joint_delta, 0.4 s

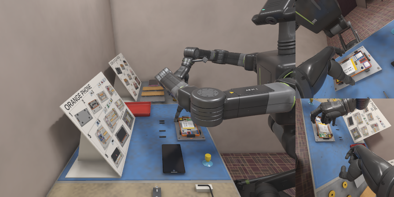R joints 95 57 -74 114 93 -65 0, 479 -158 107, 0 0 -100, 55 83 0, 15, tips 17 26 107, 17 68 108, 6 44 74, -10 40 66, -21 39 59. L joints 96 24 -85 85 122 -106 -102, 428 91 54, 0 5 -100, 98 19 1, 96, tips 16 11 123, 23 -105 124, 5 -102 125, -10 -40 66, -21 -39 59. Torso joints 181. Base. Camera 399 875 470, 25 -90 -37, -97 -25 -5

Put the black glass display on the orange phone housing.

R499500499500499501500501t500500500i499500501m500500500r500500500l500500500 L505529497505509510514491t499492501i500508501m501503500r500500500l499500499 B500500500
